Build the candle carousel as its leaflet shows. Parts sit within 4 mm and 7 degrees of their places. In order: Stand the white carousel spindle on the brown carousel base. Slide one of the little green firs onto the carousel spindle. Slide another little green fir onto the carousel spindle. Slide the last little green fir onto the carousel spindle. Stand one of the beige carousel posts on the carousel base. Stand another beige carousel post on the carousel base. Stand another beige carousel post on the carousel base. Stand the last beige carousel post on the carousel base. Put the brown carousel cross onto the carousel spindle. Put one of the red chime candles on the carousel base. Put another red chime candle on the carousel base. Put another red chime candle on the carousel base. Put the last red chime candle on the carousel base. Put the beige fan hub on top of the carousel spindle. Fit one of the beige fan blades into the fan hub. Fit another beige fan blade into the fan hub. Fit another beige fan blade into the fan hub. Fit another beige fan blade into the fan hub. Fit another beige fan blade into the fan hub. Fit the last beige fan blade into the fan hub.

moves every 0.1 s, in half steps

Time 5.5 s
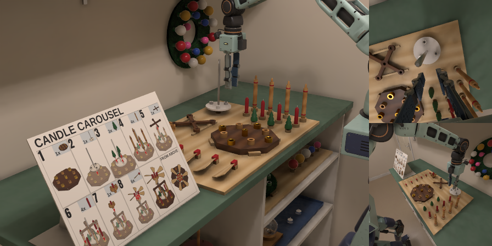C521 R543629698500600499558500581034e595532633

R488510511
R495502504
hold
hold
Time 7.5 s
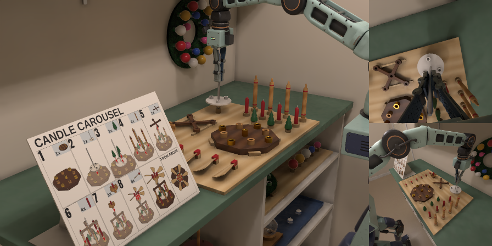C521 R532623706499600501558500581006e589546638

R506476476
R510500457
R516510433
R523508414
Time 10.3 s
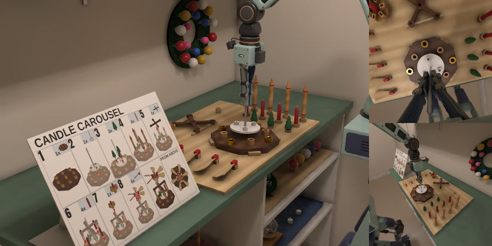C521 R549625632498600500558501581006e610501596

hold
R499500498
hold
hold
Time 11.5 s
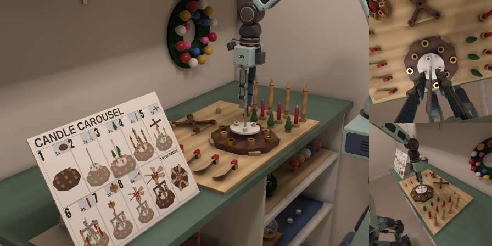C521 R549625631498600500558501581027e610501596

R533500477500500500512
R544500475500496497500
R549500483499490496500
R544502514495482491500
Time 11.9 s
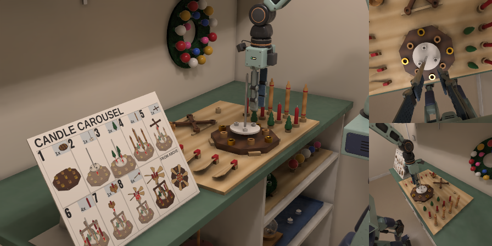C521 R559625627500600500554501584039e616498593

R535504549491474487500
R523512587490462479500
R514520610492452475500
R503530622495450473500
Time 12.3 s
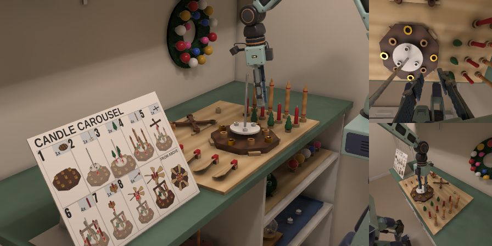C521 R564628648517598495526500597039e608504605

R495538619496452474500
R491544611499456477500
R490544601503464482500
R492536573504476489500
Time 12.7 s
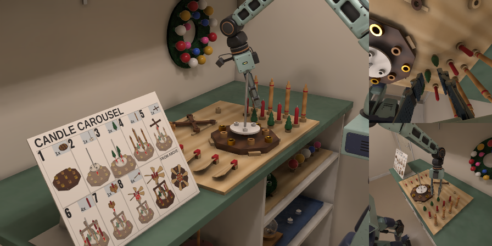C521 R562637671533594501496500600039e594521620

R494524542503488495500
R497512521
R498504507503498500500
R500500500
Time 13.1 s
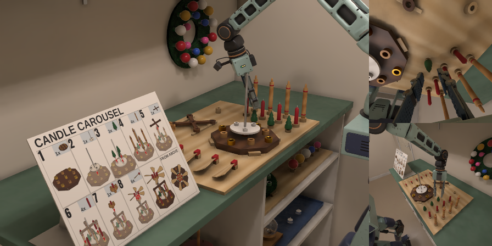C521 R562640675535594503492499600039e591526624

hold
R500502500
R500518500
R500536497
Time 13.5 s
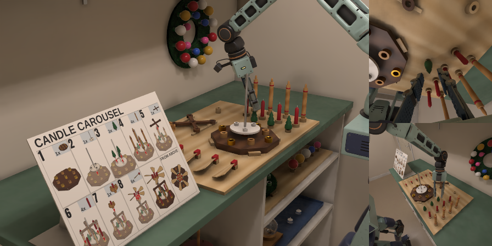C521 R562641675535594504492499600039e591526624

R499546498
R499546498
R500540500
R500530500500500500460
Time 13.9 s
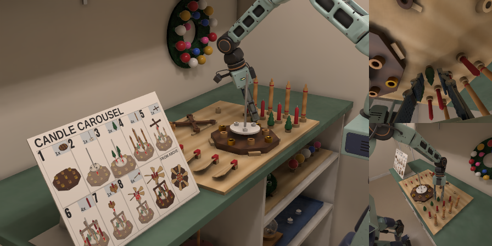C521 R562652675535594503493499600039e588531626

R500518500
hold
hold
hold
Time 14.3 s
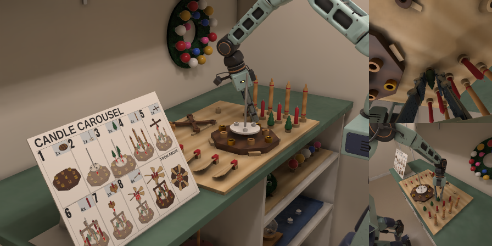C521 R562653675535594503493499600024e587532626

hold
R499496498
R499478498
R499458498500498500500
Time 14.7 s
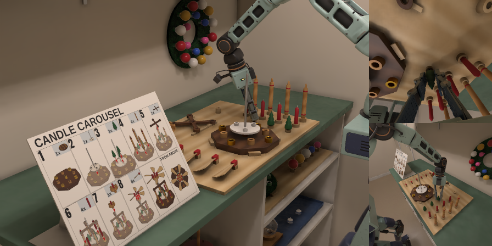C521 R561650674535594504492499600024e588531626

R495448491500492500500
R486446481500486500500
R466452455500474500500
R449460433500462500500
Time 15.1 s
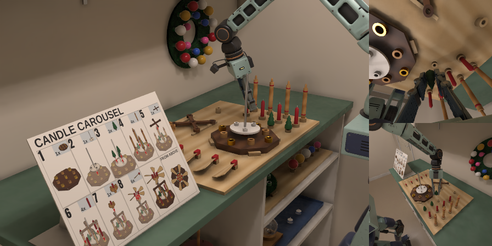C521 R556639667533594509477499597024e591523620

R438468416502454499500
R432472408502446499500
R433478399500442500500
R439480397500440500500
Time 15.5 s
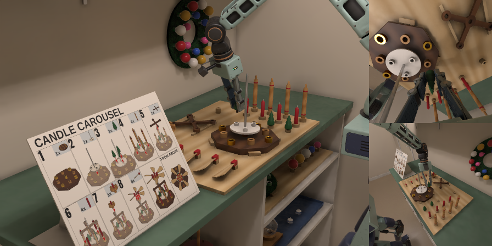C521 R542633646527593523439498579024e589517607

R460482400500438500500
R481484405498440501500
R511488419498446501500
R535494437500454500500
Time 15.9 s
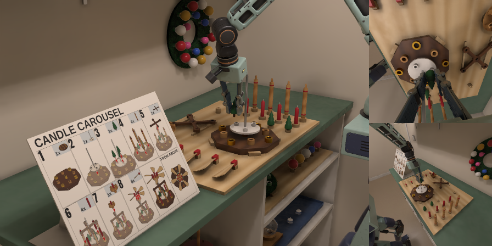C521 R539630628516593532413497550024e595509596

R547504459499462498500
R547514478499470498500
R530526492500482500500
R511532498500492500500
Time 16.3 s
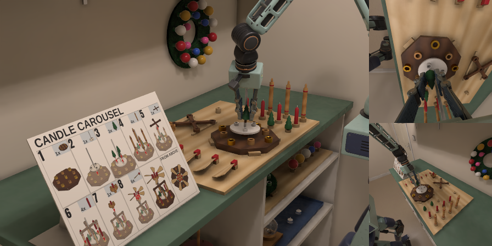C521 R548634622507593535404497527024e602504592

R502522499
hold
hold
hold
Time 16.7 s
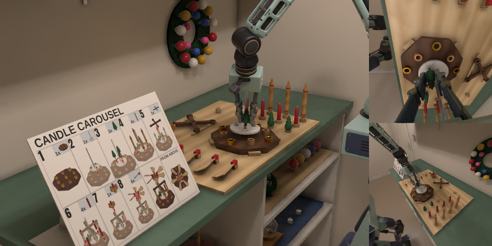C521 R548636622507593535404497527024e600504592

R498502504
R498506504499500498500
R500506503
R500506500
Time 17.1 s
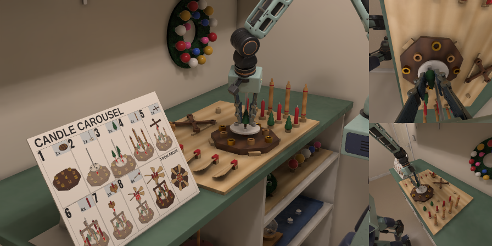C521 R547637623508593535404498527024e599505593

hold
hold
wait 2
R499500498
hold
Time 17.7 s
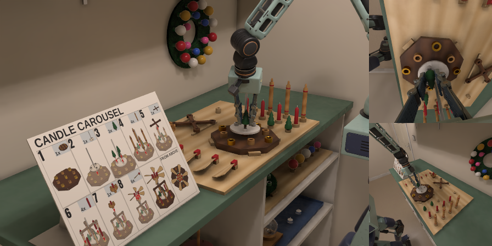C521 R547637622508593535404498527024e599505593

hold
hold
R500502500
hold
R500504500
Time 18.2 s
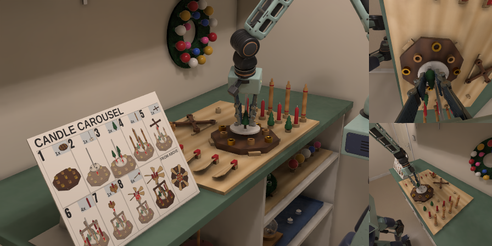C521 R547637622508593535404498527024e599505593

R500506500
R500510500
R500512500
R500508500
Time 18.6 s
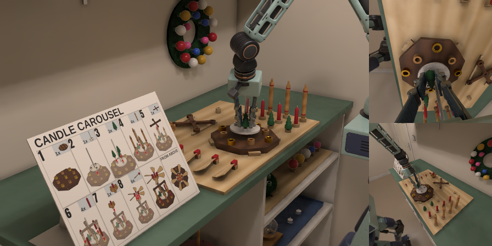C521 R547640622508593535404498527024e597506593

R499504498
hold
hold
R500500500
hold
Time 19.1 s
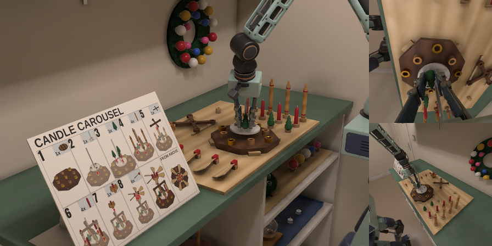C521 R547640622508593535404498527024e597507593

R500500500500500500511
hold
hold
hold
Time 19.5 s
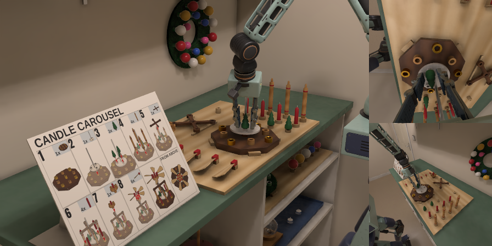C521 R547640622508593535404498527035e597507593

R500498500
R500480497
R500460497500500500505
R500448497
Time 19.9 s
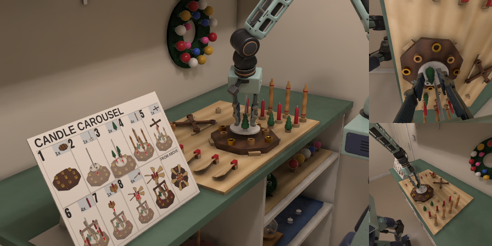C521 R547635622508593535404498527035e600505592

R502446496502502499500
R509444492502508499500
R523446490500514500500
R548460498499524498500
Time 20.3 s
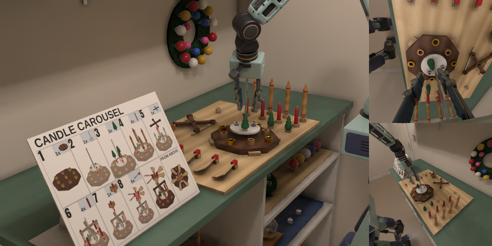C521 R550623620510593535405498532040e609500589

R572476509499534498500
R580488534500546500500
R577494560500554500500
R564508588499560498500
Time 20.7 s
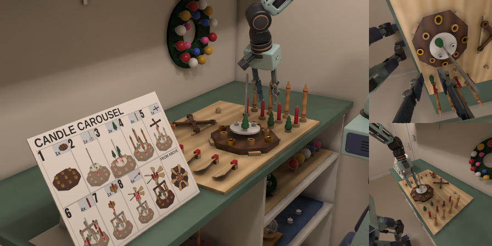C521 R564620625518593530418498557040e616497588

R544522602499562498500
R530544607499562498500
R519560603499556498500
R511566591502544499500
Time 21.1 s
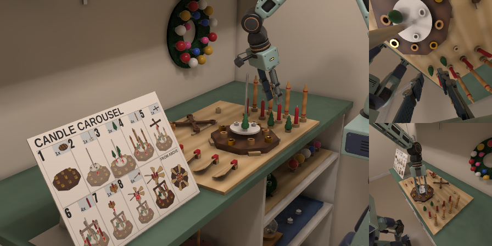C521 R574628650531594515457500590040e607504603

R507566581503536500500
R505550560503522500500
R503530537501510502500
R499512514501504502500
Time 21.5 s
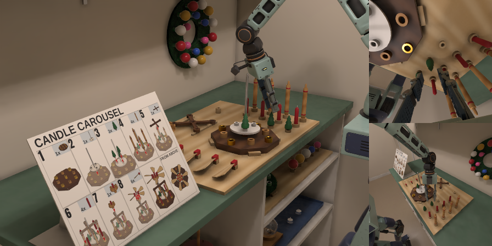C521 R575639664534594509475500597040e599514615

hold
R499500498
R500500500
R500504500
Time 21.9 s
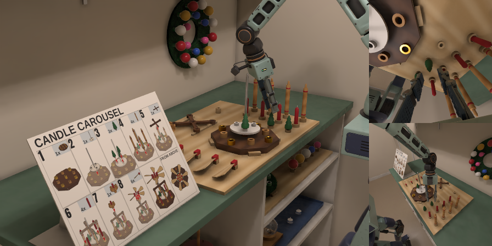C521 R575640664534594509476499597040e599514615

R499518498
R499534498
R500544500
R500548500
